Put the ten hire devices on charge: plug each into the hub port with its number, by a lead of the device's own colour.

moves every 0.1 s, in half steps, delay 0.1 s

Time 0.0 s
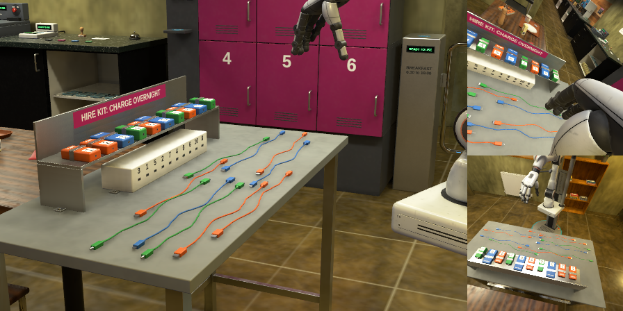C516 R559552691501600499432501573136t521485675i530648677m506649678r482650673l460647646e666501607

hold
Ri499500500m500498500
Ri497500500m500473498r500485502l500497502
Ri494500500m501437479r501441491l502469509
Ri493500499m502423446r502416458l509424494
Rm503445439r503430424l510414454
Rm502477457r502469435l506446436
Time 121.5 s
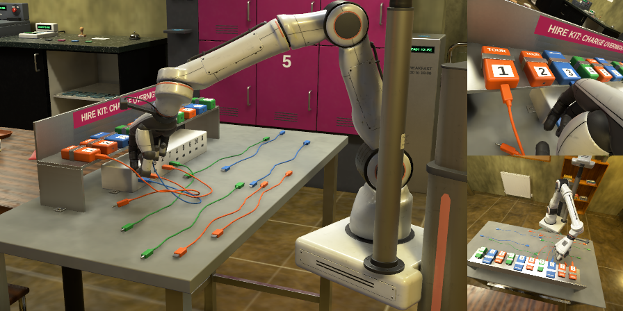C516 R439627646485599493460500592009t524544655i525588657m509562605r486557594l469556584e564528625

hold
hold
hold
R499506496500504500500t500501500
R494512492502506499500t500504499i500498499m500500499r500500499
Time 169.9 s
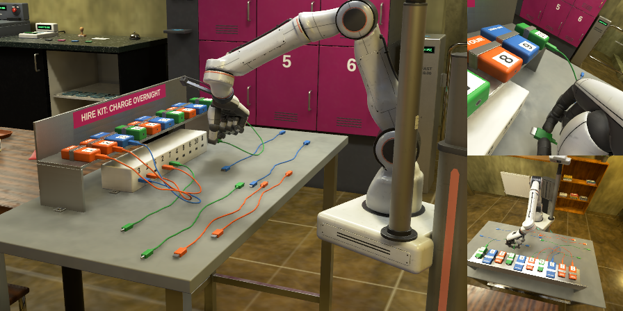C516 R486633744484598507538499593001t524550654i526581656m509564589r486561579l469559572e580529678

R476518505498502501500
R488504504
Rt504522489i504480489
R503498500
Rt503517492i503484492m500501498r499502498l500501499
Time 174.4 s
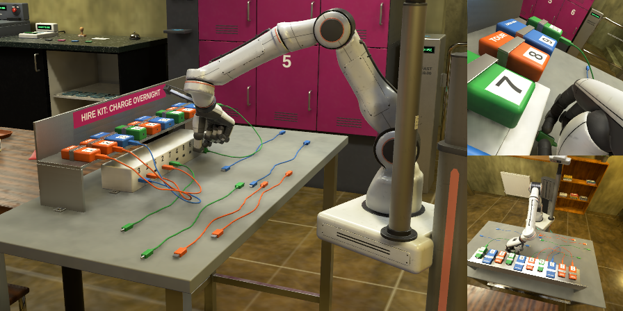C516 R476639746483598509546500589001t522550656i527580655m509564588r485562580l468560572e568535682

R521498492499498498500t506516490i501491496m500501497
R523498491t505513492i500494499m500501498
R514496495i500494498m500500501r499500500l501500501
R504498499m500499502r500500501l501499501
Rm500499502r500499501
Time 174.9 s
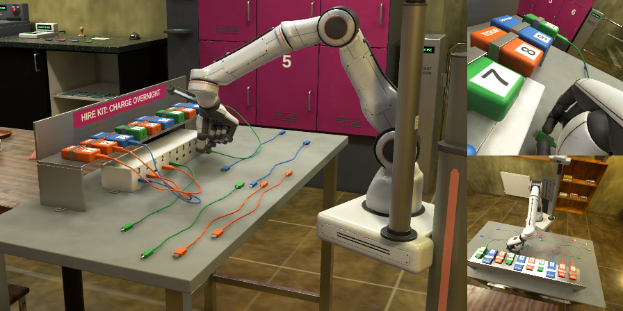C516 R479639745484598508545500589002t524549656i526580655m509565586r485562577l468561570e570534681

Rl501499501
R506492498m500500501
R511484495
R517472490500498500500
R525460487
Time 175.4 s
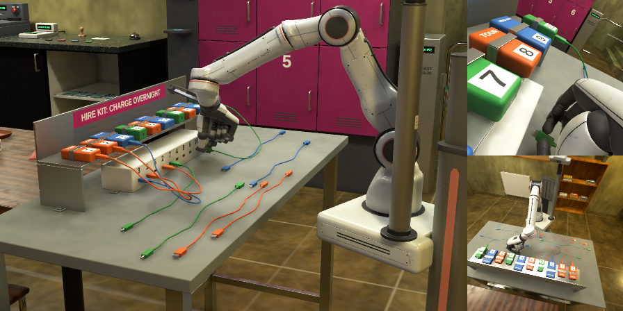C516 R480638745484598508545500589002t525549655i526580655m509564589r486561579l468559572e571533680

R533446484498498501500
R539434482t504516490i501491496
R546424482498496501500t505519488i502489495r500500501
R554422484498494501500t505521487i503487494
R568428482497494500500t505524485i503484492
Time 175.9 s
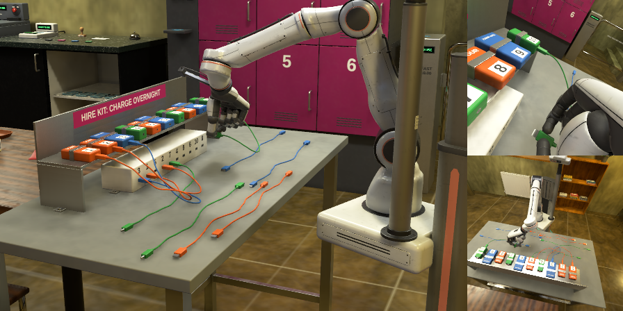C516 R489623740483598507542501591002t525549655i526580655m509564589r486561579l468559572e585527676

R579442476499496496500t505526484i503482491
R581474472501498494500t506527483i503481490
R575520471
R562558476500500497500t506527482
R543582482
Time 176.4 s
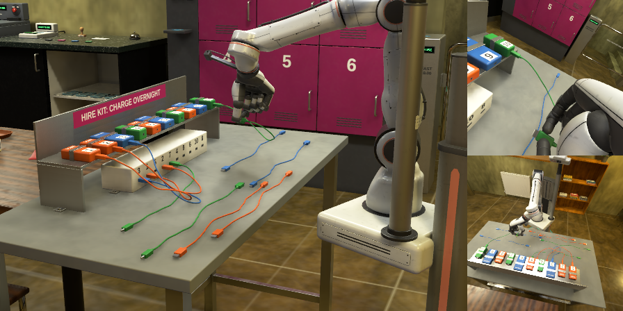C516 R508613733483598506539501592002t524549655i526580655m509564589r486561579l468559572e606523670

R527590486
R520590486
R516580488500500500500
R513564494
R509546496
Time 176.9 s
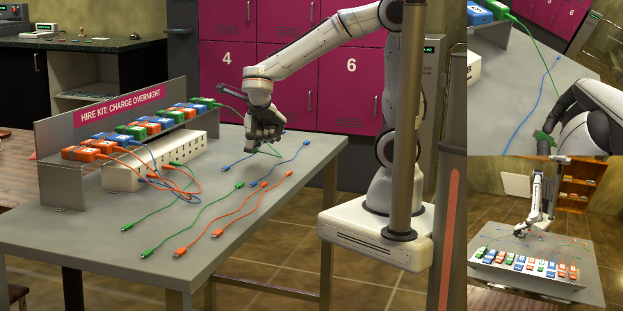C516 R515634729484599507539500592001t524550656i526580655m509564589r486561580l468559572e605523670

R508532497500502500500
R503518498i503482491
R503508500t506523485i503485494m500500499r500501499
Rt504522486
Rt505524485i495481489r500500499
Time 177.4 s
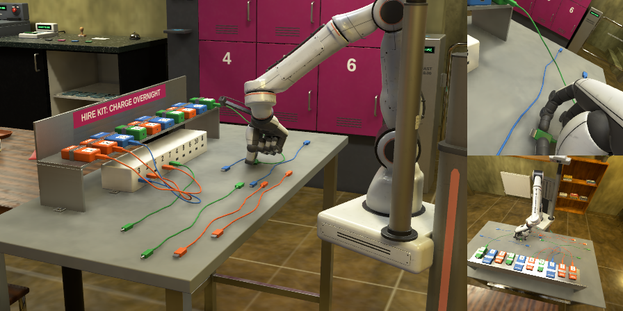C516 R517643728484598507540500592001t525550654i535581657m509564589r486561579l468559572e602524671

Rt505525484i500478487m500500501
Ri503480489
R501500502i504481491
Ri502480489
hold
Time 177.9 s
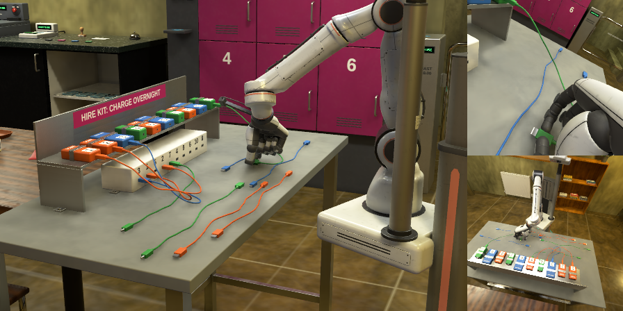C516 R517644729484598507540500592001t527551654i527581656m509564589r486561579l468559572e602524671

Ri504481490
R501500502
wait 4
Rt502515492i502489496
R502504499t500501500i500499500
R503506498t500499500i500501500
Rt500498500i500502500
Rt500497500i500502500
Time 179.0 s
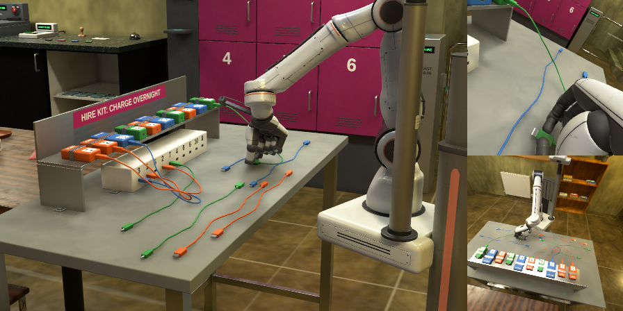C516 R517644729484598507540500592002t527550654i526582656m509564589r486561579l468559572e602524671

Rt500497500i500502500
Rt499494500i499506500m500498505r500499502l500499502
Ri499506500m500499508r500497509l501497507
Rt498497501i499504501m500499508r500498506l501498505
Rt499500501m500500509r500496506l501498508
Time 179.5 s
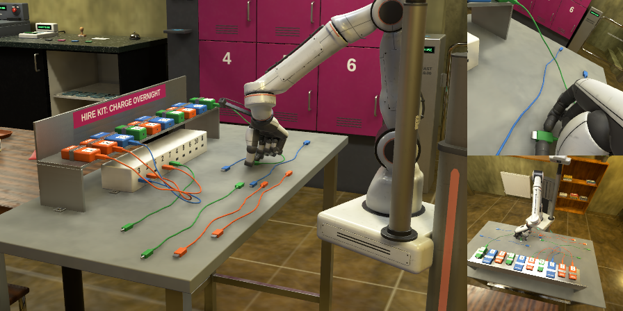C516 R517645728484598507540500592011t526544654i525588656m509563594r486560582l468558574e602524671

Rm500499508r500497505
Rt500501500i500499500m500498505l501499506
Rm499500503r500500503l501500503
Rr500500502l501500502
Rm500501502r500501502
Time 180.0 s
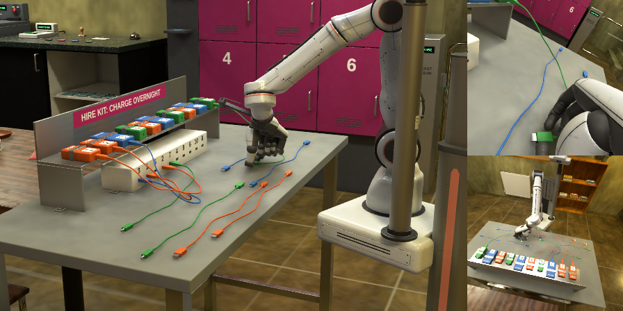C516 R517644728484598507540500592010t525544655i525589657m509561604r486556591l470555584e602524671

Rr500501502
Rm500500501r500501502
hold
hold
R501500502
R500500503
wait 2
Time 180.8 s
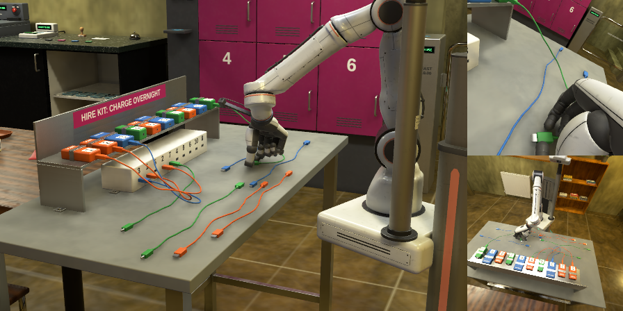C516 R517645729484598507540500592010t525544655i525589657m509562605r486557594l470555584e601524671

hold
hold
R503498500
R503486500
R506472498
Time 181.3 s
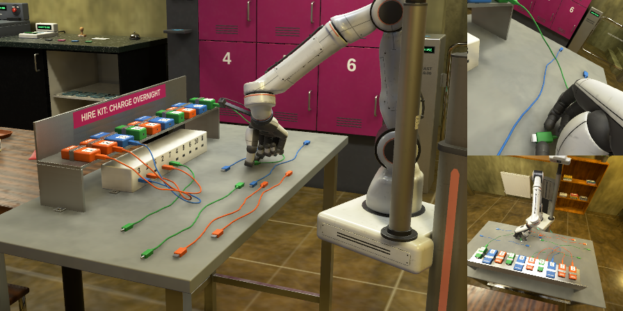C516 R517644729484598507540500592010t525544655i525589657m509562605r486557594l470555584e601524671

R517458493
R528454488
R532468487
R529486489
R517498493
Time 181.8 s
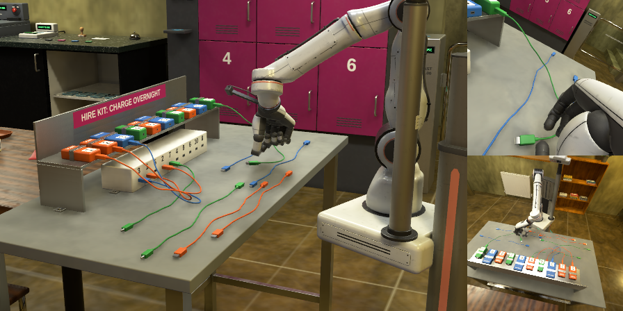C516 R522635726484598507540500592010t525544655i525589657m509562605r486557594l470555584e612523669

hold
hold
hold
R502498503500490500500
R503498508500480500500
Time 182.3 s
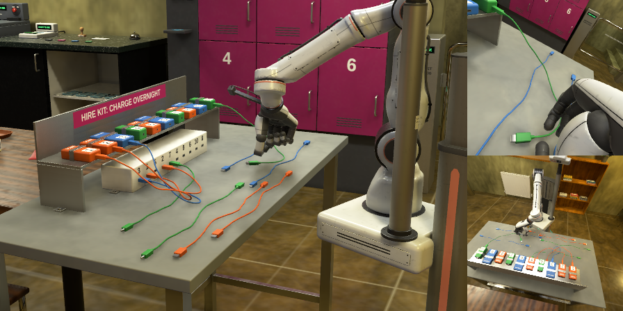C516 R523635726484598507539500592010t525544655i525589657m509562605r486557594l470555584e614523668

R505498511500466500500
R508500514500456500500
R508498514501452502500
R506496515501452502500
R504496512501462502500
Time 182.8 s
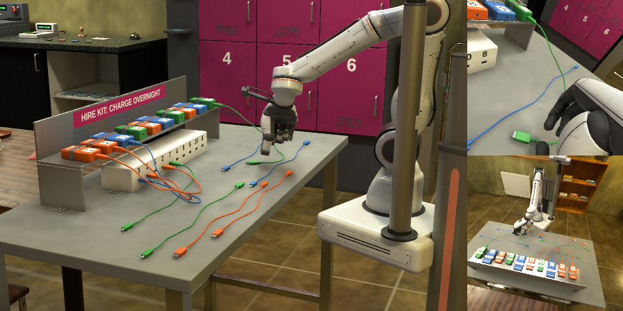C516 R524635728483599500503500600010t525544655i525589657m509562605r486557594l470555584e624524664

R504498509501474502500
R503498505501486502500
hold
hold
hold
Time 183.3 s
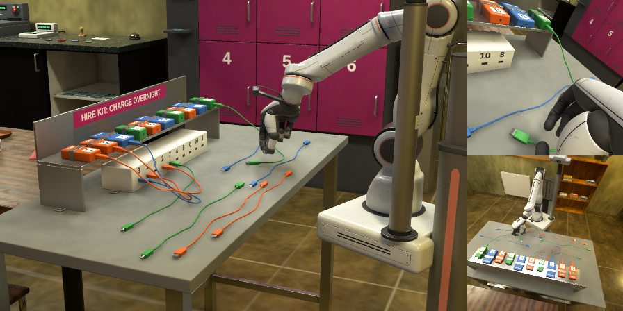C516 R525635730483598497486500599010t525544655i525589657m509562605r486557594l470555584e629526660

R493504500
R483508497
R470514496
R466520497
R475530496
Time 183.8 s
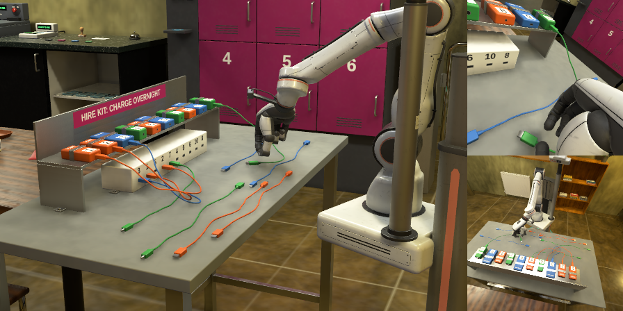C516 R521637729482598498486500599010t525544655i525589657m509562605r486557594l470555584e625525662

R488536496
R497532500
R501524502
R503512500
hold
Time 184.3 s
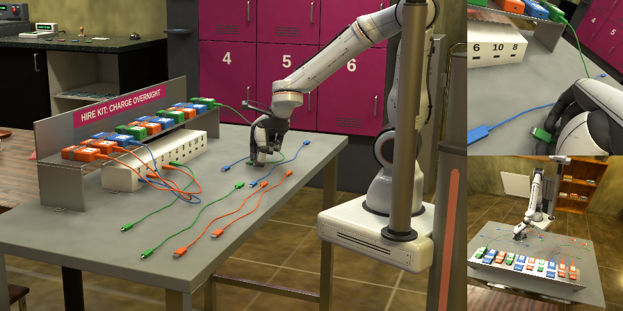C516 R517645729482598498486500599010t525544654i525589656m509562605r486557594l470555584e617523666

hold
Rt499504500i500495500
R500500500
hold
Rt500503500i501495500
R503500500
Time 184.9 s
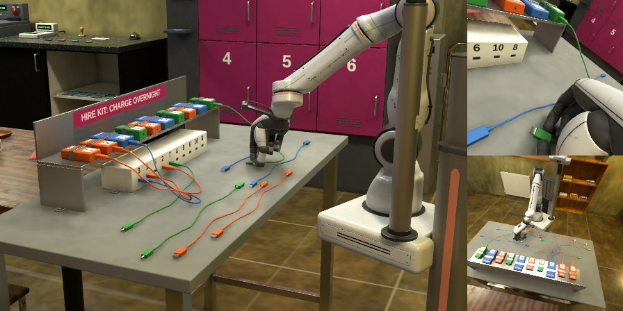C516 R517645729482598498486500599004t524548654i525585657m509562605r486557594l470555584e617523666

Rt500498500i500499500
Rt501507496i501492495m500500498r500500498l500500498
Rt502517491i503483490m500499495r500500496l501500496
Rt504524487i505478486r500500496
Rt503523488m500500495r500500496l501501496
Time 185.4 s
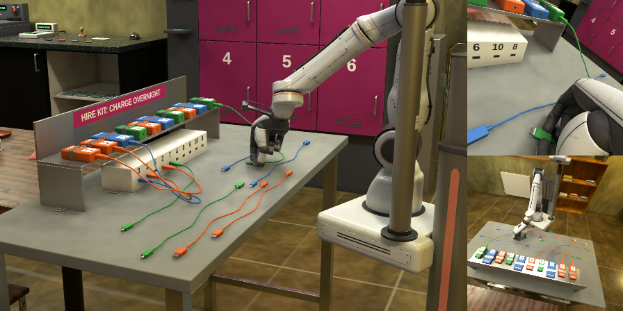C516 R518645729482598498486500599002t524549653i526582656m509562604r486557593l470556583e617523666

Rt503525488i505477487m500500495r500500496l501501496
Rr500500496
Ri505477486m500500496r500501496l500501497
Ri505476485m500500496r499501496l500501497
hold
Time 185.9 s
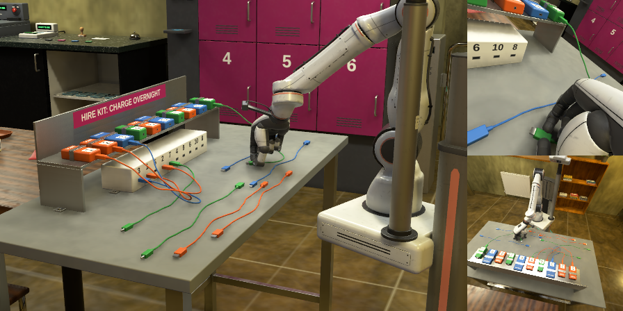C516 R518645729482598498486500599001t524550654i526582656m509561596r487557585l470557577e617523666

R500494500m500501496r499501497l500501497
R500482500
R498464501
R498446501m500502498r500502498l500501499
R494426502498502501500
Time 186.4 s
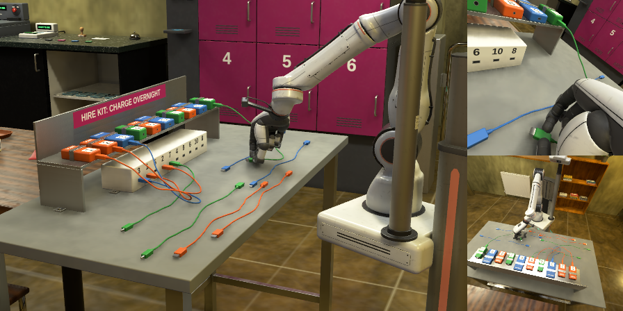C516 R517642729482598498486500599001t524550654i526582657m509562590r486558581l469558573e619524665

R490404503
R482392505498506501500r500502499
R474388508500510503500
R456416517498522501500
R430462530497538502500
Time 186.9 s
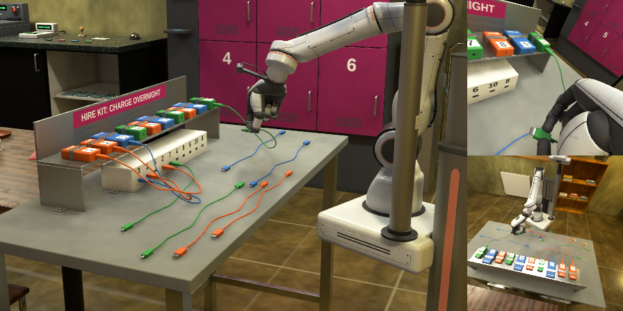C516 R513616730480598498491500600002t524550654i526582657m509564589r486561579l469559572e626525663

R416508537496546501500
R423546533499548498500
R434570527502546499500
R441586524503536498500
R449590521503522498500
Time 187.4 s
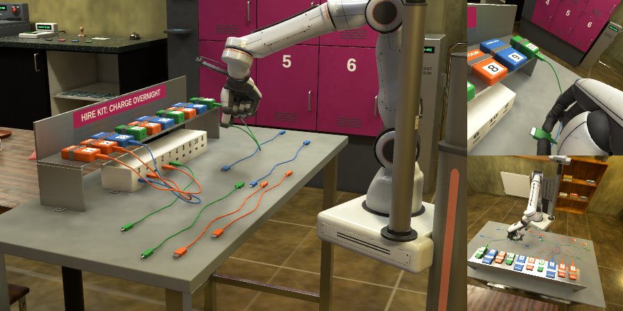C516 R496617737481598504527502596002t524550654i526582657m509564589r486561579l469559572e595525673

R457580518500510497500
R462560519500500500500
R471536518
R479518512501496502500
R489506505
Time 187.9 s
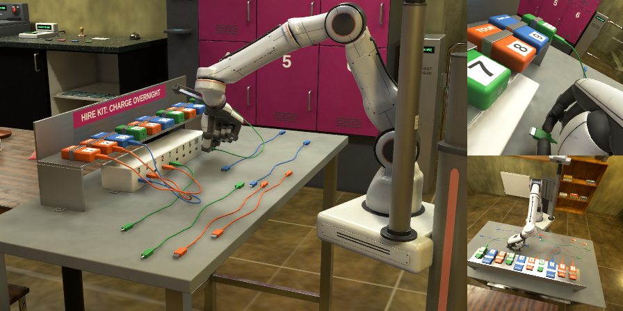C516 R482638744484599507540500592002t524550654i526582657m509564589r486561579l469559572e574532680

R497500502
hold
hold
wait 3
R504496499
hold
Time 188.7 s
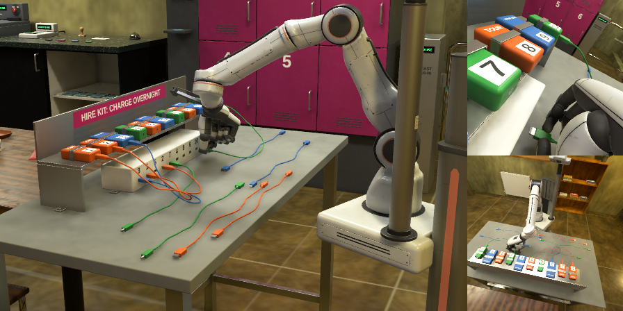C516 R480639744484598507539500592002t524550654i526582657m509564589r486561579l469559572e572533680

hold
hold
R494496502502510499500
R486496505502518499500
R486498505502512499500
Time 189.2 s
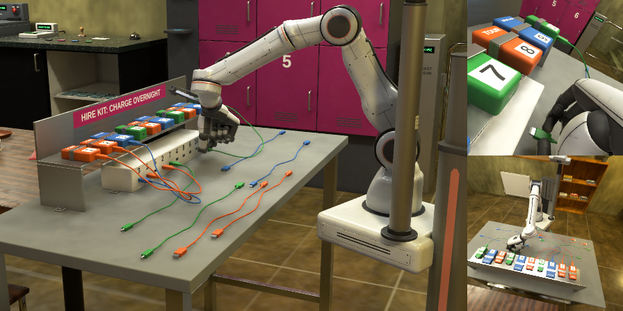C516 R480638745484598509543499590002t524550654i526582657m509564589r486561579l469559572e571533680

R492498506
R496496505
R498498504
R497498502501502502500
R495498503501504502500
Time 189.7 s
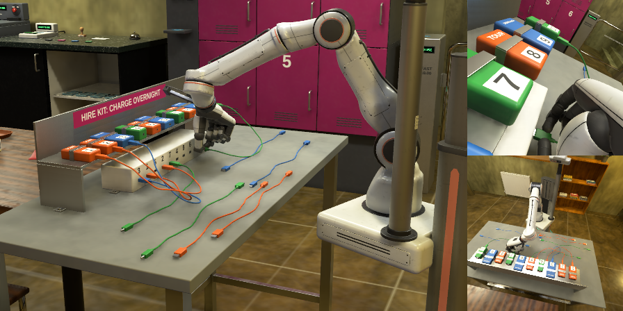C516 R477639746485598510547498588002t523550654i526582657m509564589r486561579l469559572e567536681

Rt505524488
hold
hold
R494498502500504503500
R492498503501506504500
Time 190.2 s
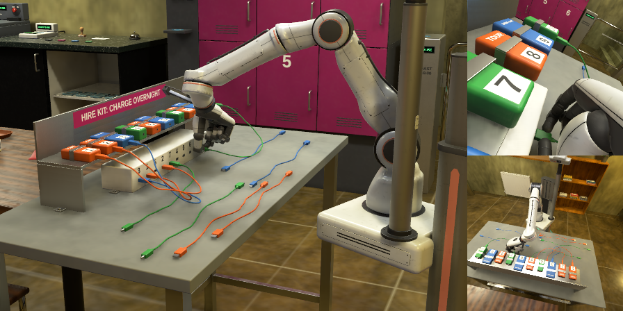C516 R477639746485598511549498587002t523550654i526582657m509564589r486561579l469559572e566536681

R490498503502508506500
R488498504502508506500
R486498505501508504500
R486498505502508503500t508524488
R491500504501504502500
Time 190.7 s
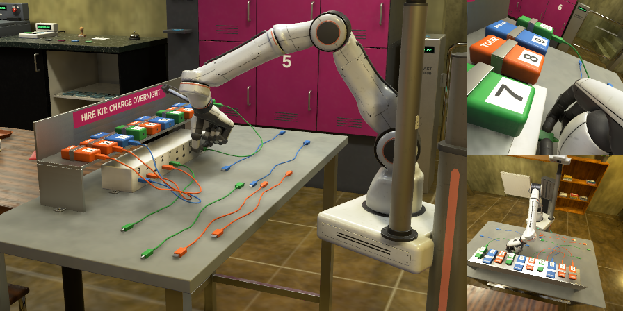C516 R475639746481597513556500583001t521551653i526582657m509564589r486561579l469559572e565537682

Rt507523488
hold
hold
R495496503496496501500
R498496504493492500500
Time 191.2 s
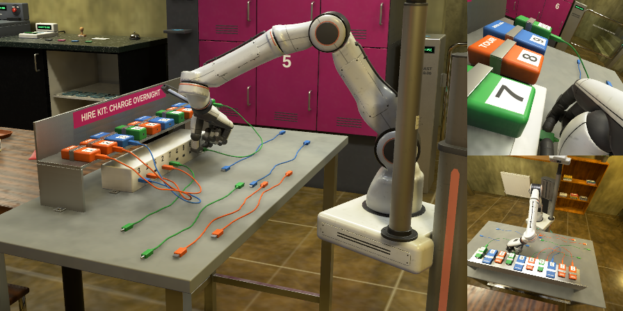C516 R475639746481597513557500582000t520551653i526582657m509564589r486561579l469559572e564538682

R498496504491492501500
R498496504492496503500
R495498503496502505500
R492498503498506504500
R488498504501506502500
